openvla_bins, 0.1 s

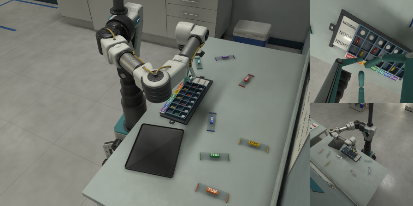R 152 -103 1345, 6 73 68, -51 61 -61, 8, tips 0 0 200, 14 8 146, -14 8 146. Base. Camera 1744, -7 -73 -68

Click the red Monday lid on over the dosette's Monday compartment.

129 128 128 129 147 145 13 128 128 128 128 128 128 128 128 128 128 128 128
